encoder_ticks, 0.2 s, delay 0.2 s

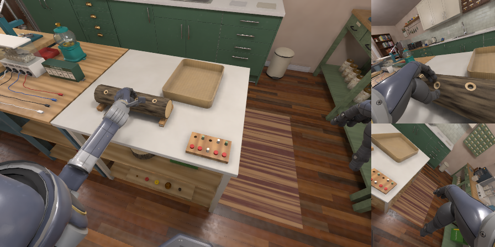R joints 72 90 -52 122 82 -98 46, 402 -258 364, 0 0 -100, 100 0 0, 96, tips 15 -12 123, 21 106 124, 4 106 125, -13 107 122, -28 104 102. L joints 69 39 -73 80 -6 -33 71, 633 425 119, 60 -2 -80, -64 -61 -47, 29, tips 15 -25 124, 24 -69 126, 6 -69 126, -10 -41 63, -21 -39 58. Torso joints 633. Camera 107 21 670, 62 18 -77, 27 -96 0
2864,3072,1460,3434,2983,933,2569,96,15,-12,123,21,106,124,4,106,125,-13,107,122,-28,104,102,2833,2493,1220,2956,1977,1674,2857,29,15,-25,124,24,-69,126,6,-69,126,-10,-41,63,-21,-39,58,633

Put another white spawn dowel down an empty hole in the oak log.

2864,3072,1460,3434,2983,933,2569,96,15,-12,123,21,106,124,4,106,125,-13,107,122,-28,104,102,2898,2529,1129,3048,2065,1631,2792,29,15,-25,124,23,-69,126,6,-69,126,-10,-40,66,-21,-39,59,633
